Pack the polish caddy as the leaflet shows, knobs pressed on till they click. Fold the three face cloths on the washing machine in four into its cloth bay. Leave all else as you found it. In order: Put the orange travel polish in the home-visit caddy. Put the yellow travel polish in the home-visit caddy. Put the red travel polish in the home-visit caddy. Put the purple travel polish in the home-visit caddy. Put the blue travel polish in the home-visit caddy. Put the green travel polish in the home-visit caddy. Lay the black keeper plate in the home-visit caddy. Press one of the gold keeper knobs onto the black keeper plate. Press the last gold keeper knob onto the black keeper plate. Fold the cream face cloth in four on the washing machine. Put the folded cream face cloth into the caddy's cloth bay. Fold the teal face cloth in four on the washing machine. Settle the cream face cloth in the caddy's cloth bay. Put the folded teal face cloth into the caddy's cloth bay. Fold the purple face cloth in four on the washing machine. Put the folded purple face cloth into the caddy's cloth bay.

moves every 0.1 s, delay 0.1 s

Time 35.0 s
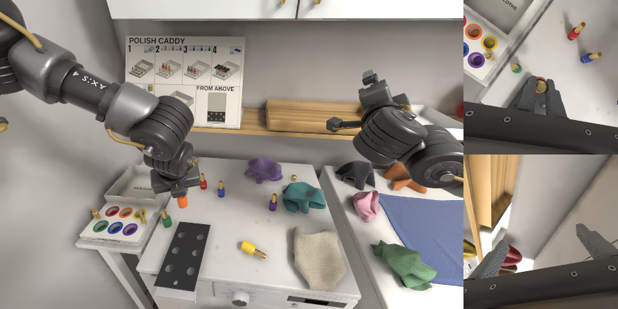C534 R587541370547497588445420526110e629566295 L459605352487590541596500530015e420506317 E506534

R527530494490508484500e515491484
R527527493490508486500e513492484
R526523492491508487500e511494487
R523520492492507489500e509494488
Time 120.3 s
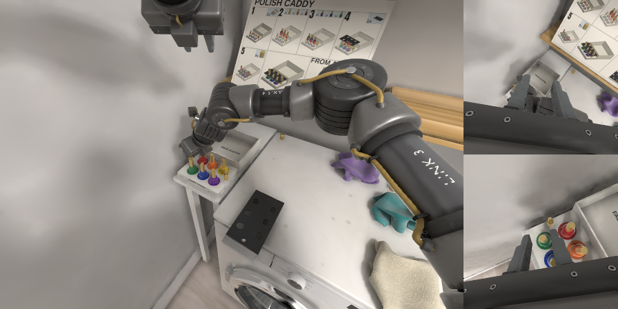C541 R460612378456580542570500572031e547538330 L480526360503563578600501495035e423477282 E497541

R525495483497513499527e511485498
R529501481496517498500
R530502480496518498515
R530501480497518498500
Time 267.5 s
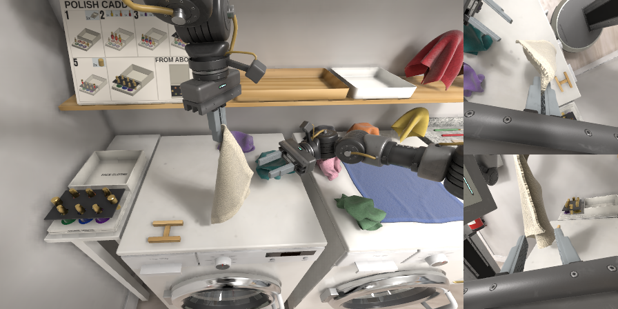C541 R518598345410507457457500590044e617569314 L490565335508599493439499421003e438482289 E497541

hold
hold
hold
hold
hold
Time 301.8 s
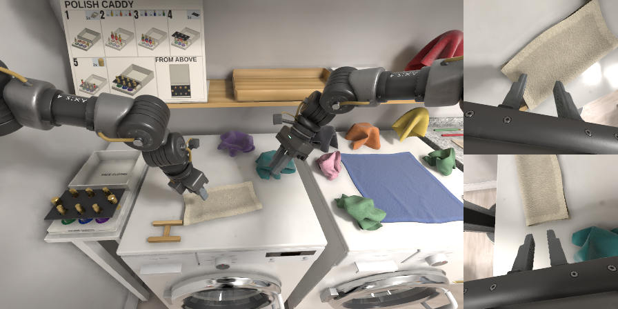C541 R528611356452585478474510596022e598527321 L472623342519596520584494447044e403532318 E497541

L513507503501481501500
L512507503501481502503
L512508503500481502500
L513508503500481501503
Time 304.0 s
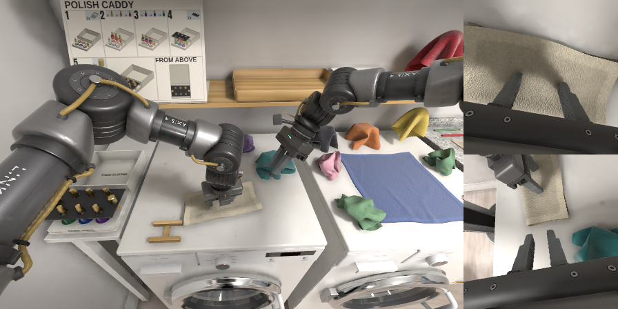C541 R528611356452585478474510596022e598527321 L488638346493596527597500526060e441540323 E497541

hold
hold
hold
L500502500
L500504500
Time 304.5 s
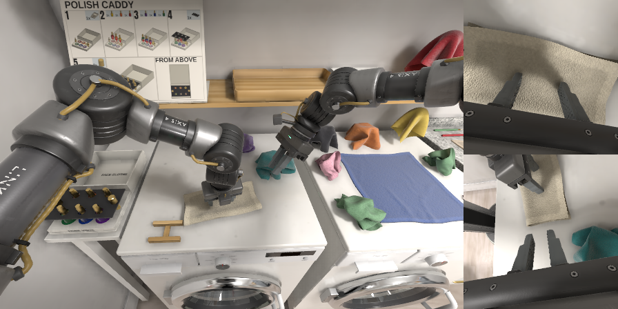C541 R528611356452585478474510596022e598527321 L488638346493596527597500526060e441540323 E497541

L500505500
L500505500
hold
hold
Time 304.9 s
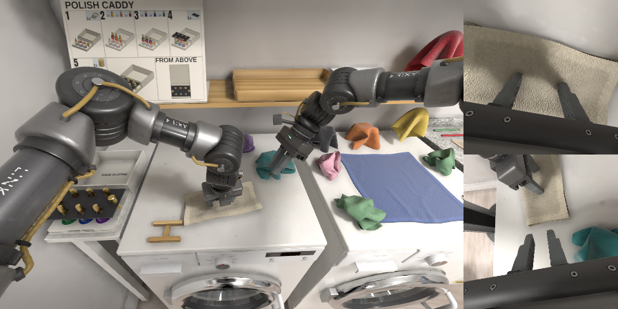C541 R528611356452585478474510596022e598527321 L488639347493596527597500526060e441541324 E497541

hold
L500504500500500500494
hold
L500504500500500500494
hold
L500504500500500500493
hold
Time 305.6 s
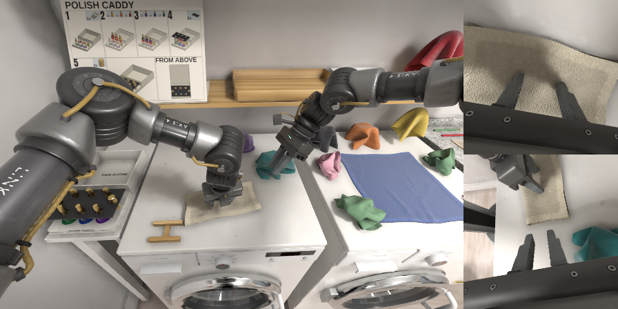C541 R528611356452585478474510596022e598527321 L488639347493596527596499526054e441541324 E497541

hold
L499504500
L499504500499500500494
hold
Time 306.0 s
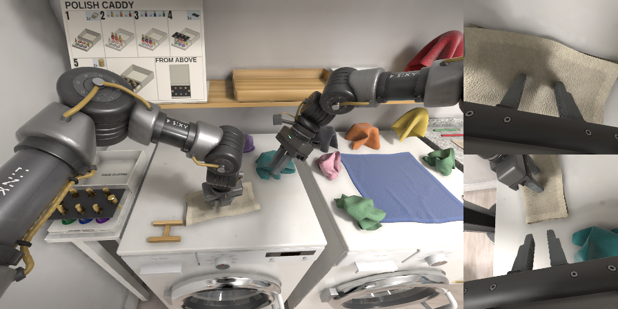C541 R528611356452585478474510596022e598527321 L488639347493596527596499526047e441541324 E497541

hold
hold
L500504500500500500494
hold
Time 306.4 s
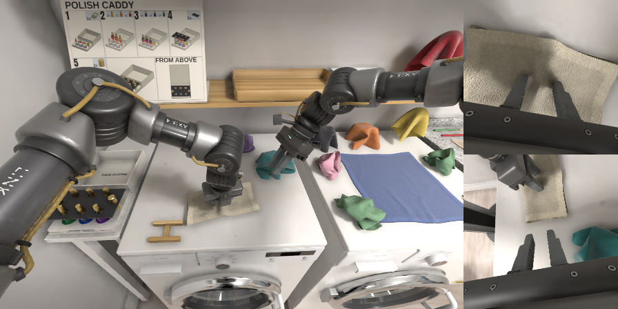C541 R528611356452585478474510596022e598527321 L488639347493596527596499526036e441541324 E497541

hold
hold
L499504500500500500494
hold
hold
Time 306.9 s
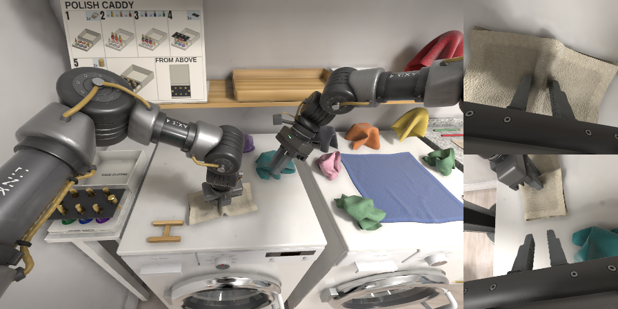C541 R528611356452585478474510596022e598527321 L488639347493596527596499526030e441541324 E497541

hold
L499504500499500500493
hold
hold
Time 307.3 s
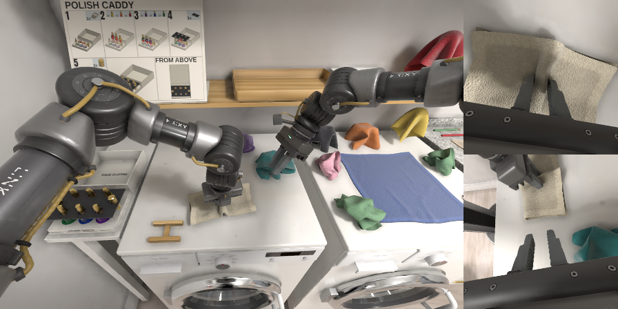C541 R528611356452585478474510596022e598527321 L488639347493596527596499526024e441541324 E497541

hold
L500504500500500500494
hold
hold
hold
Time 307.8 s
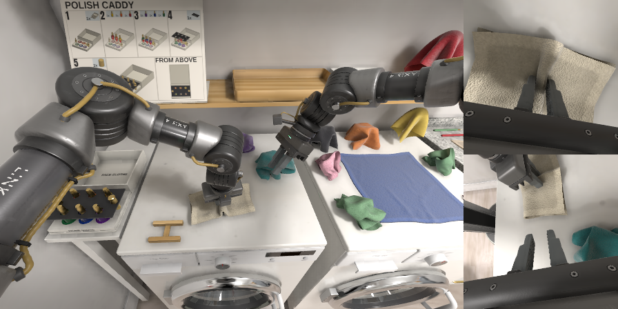C541 R528611356452585478474510596022e598527321 L488639347493596527596499526018e441541324 E497541

L499504500500500501493
hold
hold
L499504500499500500500
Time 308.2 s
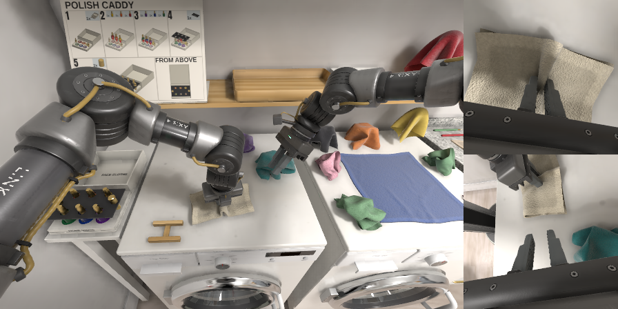C541 R528611356452585478474510596022e598527321 L488639347493596528596500526013e441541324 E497541

L499504500499500500495
hold
hold
hold
L499504500500500500495
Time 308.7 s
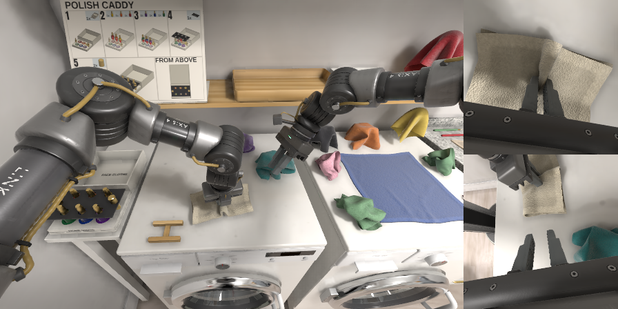C541 R528611356452585478474510596022e598527321 L488639347493596527596500526010e441541324 E497541

L499504500500500500495
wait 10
L499503500
L499501500
L499497500
L499493500
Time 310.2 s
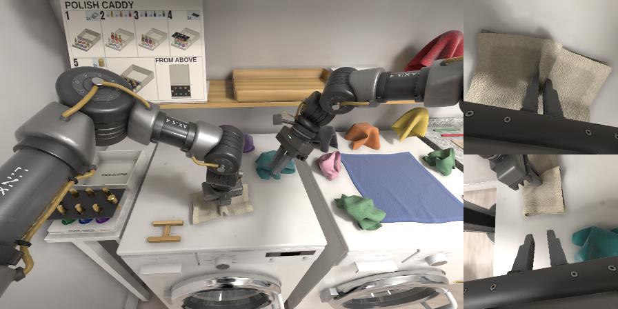C541 R528611356452585478474510596022e598527321 L488639347493596527597499526009e441541324 E497541

L500488500
L500484500
L500480499
L500479499
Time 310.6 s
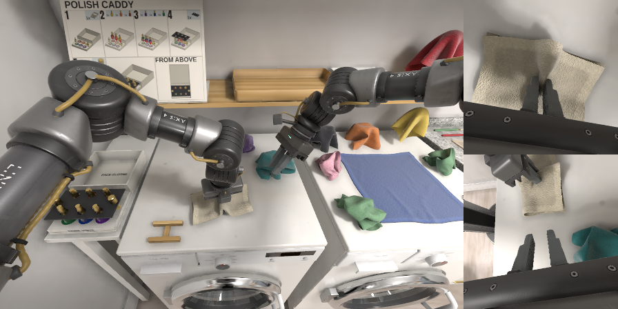C541 R528611356452585478474510596022e598527321 L488635347493596527597499526009e440538323 E497541

L500477500
L500476500
L500475500e498479494
L500476499e501475492
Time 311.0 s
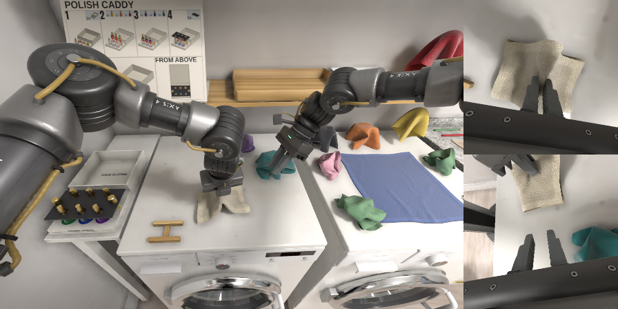C541 R528611356452585478474510596022e598527321 L487626347493596527596499526009e439531322 E497541

L500477500e502472490
L500478500e501476491
L500479500
L500482500
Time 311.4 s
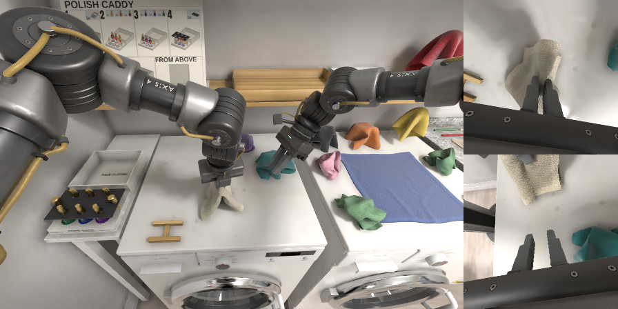C541 R528611356452585478474510596022e598527321 L487616347493596527597500526009e439521318 E497541

L500485500
L500488500
L500491500
L500494500
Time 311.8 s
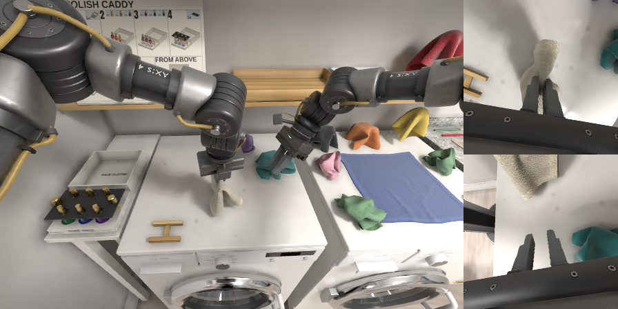C541 R528611356452585478474510596022e598527321 L488610346493596527597499526009e439517316 E497541

hold
hold
hold
hold
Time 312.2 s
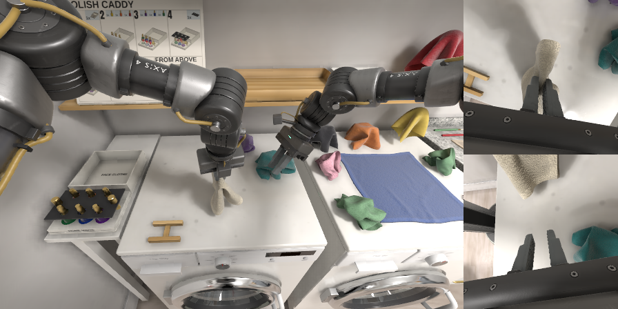C541 R528611356452585478474510596022e598527321 L488609347493596527596500526009e439516316 E497541

hold
hold
hold
hold
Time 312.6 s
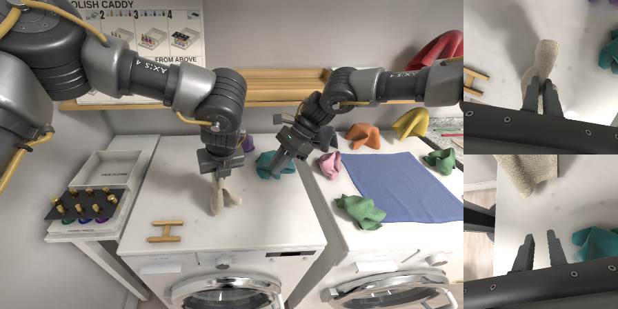C541 R528611356452585478474510596022e598527321 L488609347493596527596500526009e439516316 E497541

hold
hold
hold
hold
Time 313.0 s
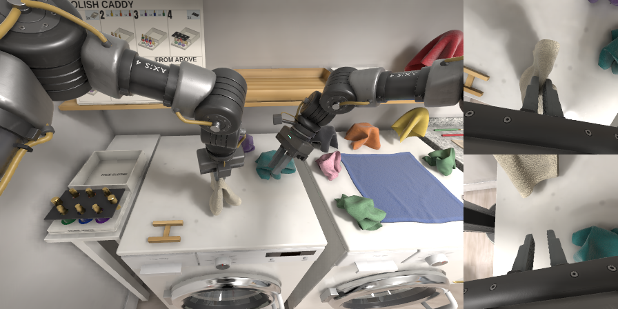C541 R528611356452585478474510596022e598527321 L488609347493596527596500526009e439516316 E497541

hold
hold
hold
hold
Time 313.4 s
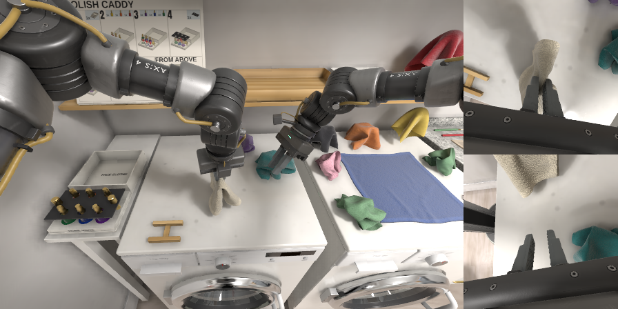C541 R528611356452585478474510596022e598527321 L488609347493596527596500526009e439516316 E497541

hold
hold
hold
hold
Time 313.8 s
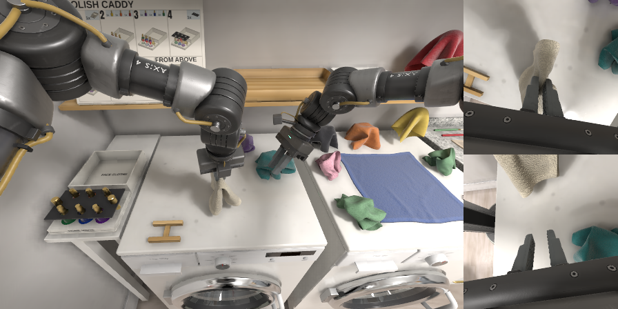C541 R528611356452585478474510596022e598527321 L488609347493596527596500526009e439516316 E497541

hold
hold
L499499500
L497498503
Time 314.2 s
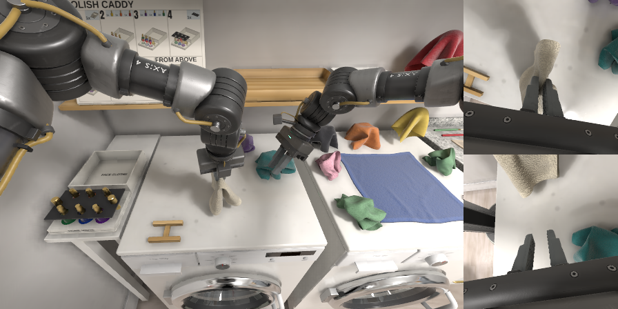C541 R528611356452585478474510596022e598527321 L488609347493596527596500526009e439516316 E497541

L494496507500500501500
L489494510499501502500
L483493512499501503500
L477493512499501505500
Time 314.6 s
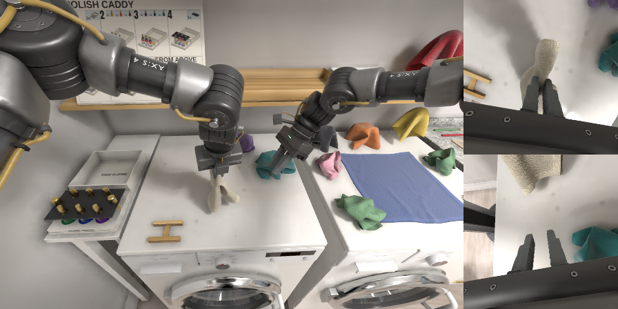C541 R528611356452585478474510596022e598527321 L485607349492596527597501526009e437515316 E497541

L473494513500501506500
L467494514499501507500
L462493515499502508500
L457493515499502509500
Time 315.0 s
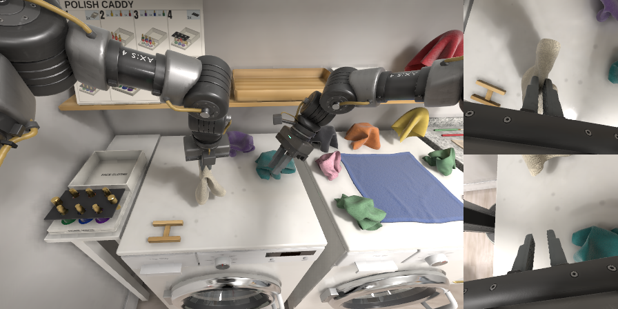C541 R528611356452585478474510596022e598527321 L473605355484595525597509524009e432513315 E497541

L454493515499502510500e489492496
L450494516498502511500e489493496
L448493516498503512500e490495497
L446494515498503512500e488497497
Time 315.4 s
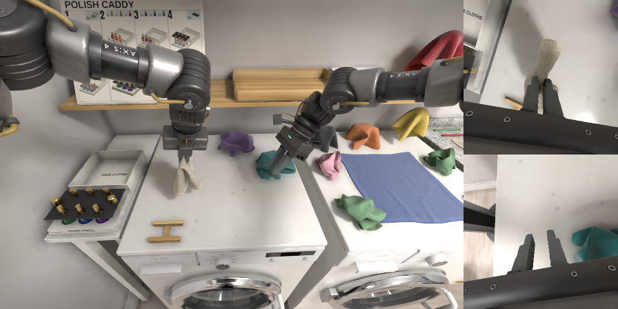C541 R528611356452585478474510596022e598527321 L457602360474594524596521521009e428511314 E497541

L443494515499503512500e488497498
L441495515498503512500
L442495514498503513500
L442495513498503513500
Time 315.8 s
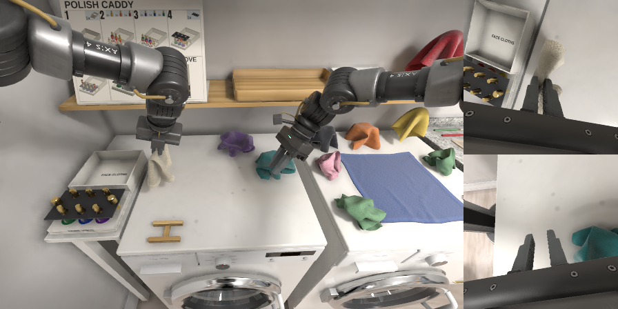C541 R528611356452585478474510596022e598527321 L435600366461589523592536516009e422511313 E497541

L443496513499503513500
L445496512499503512500
L447497510499502512500
L450497508498502511500e492503500
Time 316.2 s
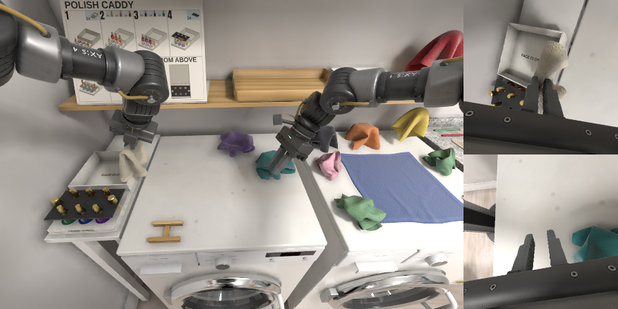C541 R528612356452585478474510596022e598527321 L412599371448582523586551512008e417512313 E497541

L453498507498502511500e493504500
L457499506499503510500e491504500
L461500504499502509500e489507501
L465501502499502508500e487508501
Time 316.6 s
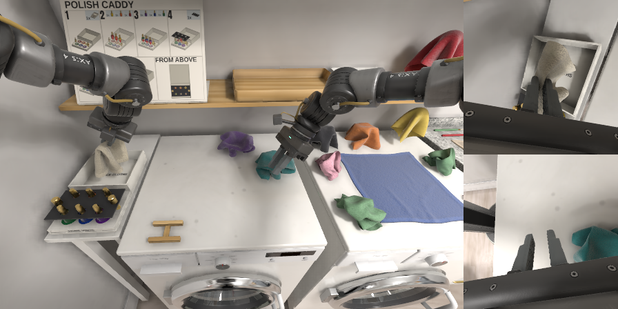C541 R528611356452585478474510596022e598527321 L393598374438575523578562508008e413514313 E497541

L469501500499502507500e486509501
L475502499499502506500e487508500
L482502498500501505500e490507500
L488503496500500504500
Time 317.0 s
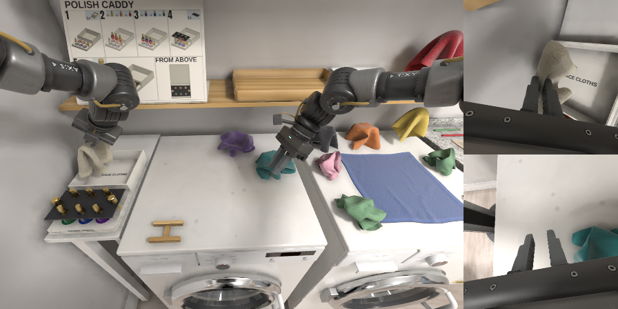C541 R528611356452585478474510596022e598527321 L380599375432570523572569505008e407517313 E497541

L493503495500500503500
L496503496
L499501498
hold
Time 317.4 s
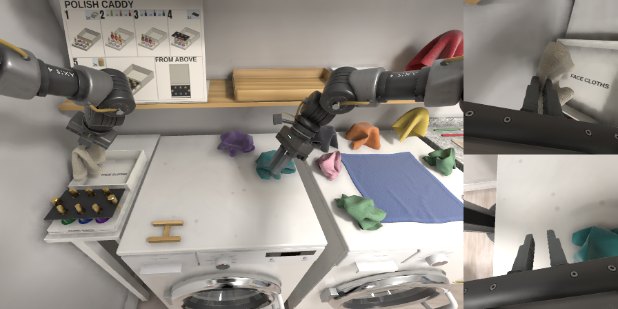C541 R528611356452585478474510596022e598527321 L377600373430567523570571505008e405518313 E497541

hold
hold
hold
hold
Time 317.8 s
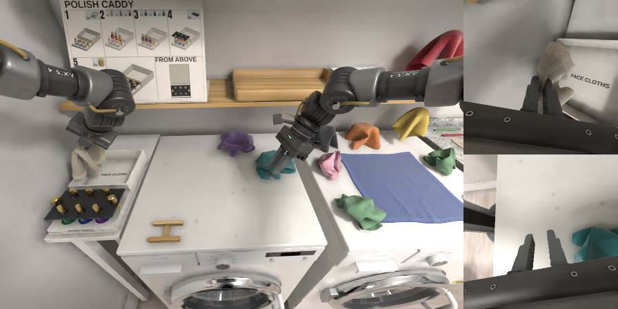C541 R528611356452585478474510596022e598527321 L377600373430567523570571505008e405518313 E497541

hold
hold
hold
hold
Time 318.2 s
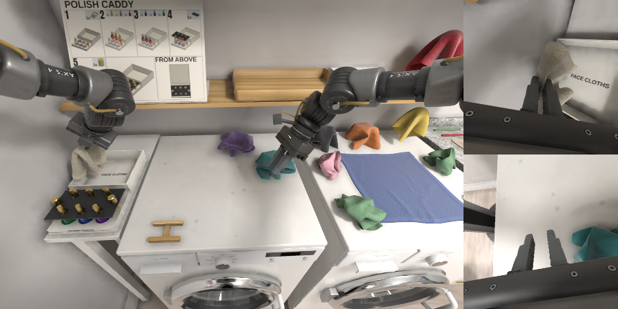C541 R528611356452585478474510596022e598527321 L377600373430567523570571505008e405518313 E497541

hold
hold
hold
hold
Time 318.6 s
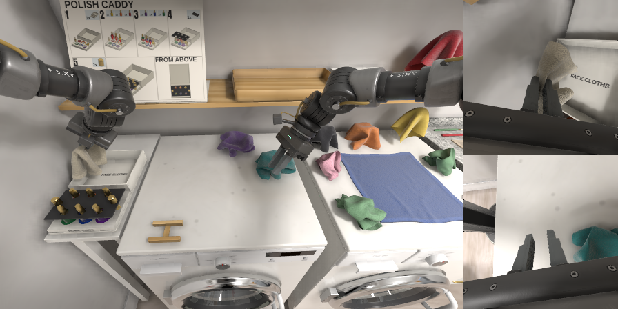C541 R528611356452585478474510596022e598527321 L377600373430567523570571505008e405518313 E497541

hold
hold
hold
hold
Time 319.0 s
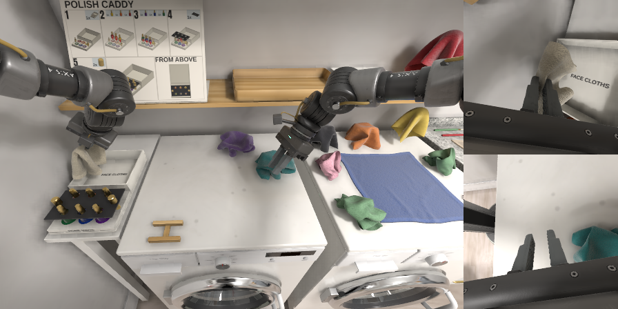C541 R528611356452585478474510596022e598527321 L377600373430567523570571505008e405518313 E497541

hold
hold
hold
R503499501501506501503 L515500500
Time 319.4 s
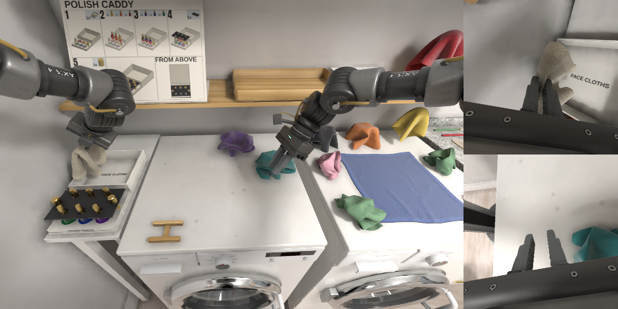C541 R528611356452585478474510596022e598527321 L377600373430567523570571505008e405518313 E497541

R507499502502513502505 L530500500
R511499503503517503500 L540499500
R513499503503517503503 L540498500
R511498503503517503500 L538499499
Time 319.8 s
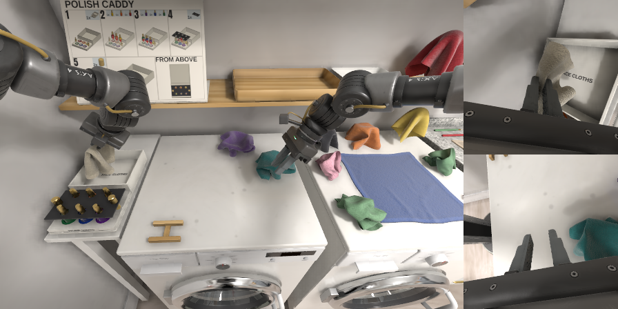C541 R531611357447584489491507599030e605529318 L388600373430567524570571505008e411518315 E497541

R509498503503517503500 L535501499e530498504
R508498503503517503500 L535505497499500499500e528499503
R510498503503517503505 L536509496500500498500e526501503
R512499503502517503500 L538516494500500496500e525502502
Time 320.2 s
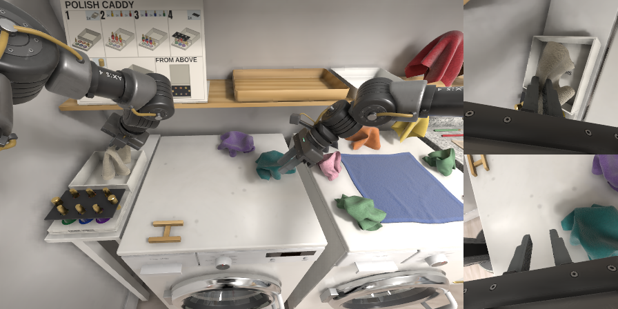C541 R535611358443582505514503599035e616532312 L403601373430568523571571505008e423518317 E497541

R511499504502516503500 L536521493500500495500e524503502
R511499503503516503500 L534524492500500495500
R510498503503517503505 L532523493500501495500
R511498503503517503500 L530521494500501495500
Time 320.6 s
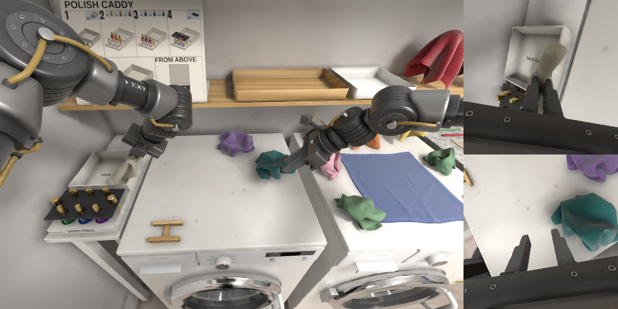C541 R539610360443579521536501593040e623534307 L417609370435572524575566505008e431520318 E497541

R511499503502517503500 L527518495500500496500
R512499503502516502500 L526517496500500496500
R512499503503516502505 L524516496500500496500
R512498503503516503500 L523515496500500496500
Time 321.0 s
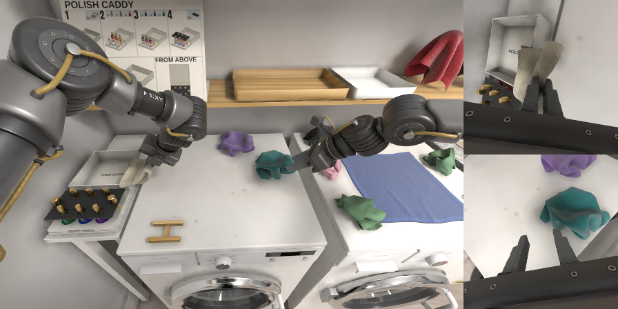C541 R544609361446576536556500583045e629537302 L427617368439575524578562505008e436525320 E497541

R512498503503517503503 L522515496500500496500
R512498503503517503500 L522514496500500497500
R512499502502517503500 L522513497500500497500
R512499502502517503500e503498496 L523512497500500497500
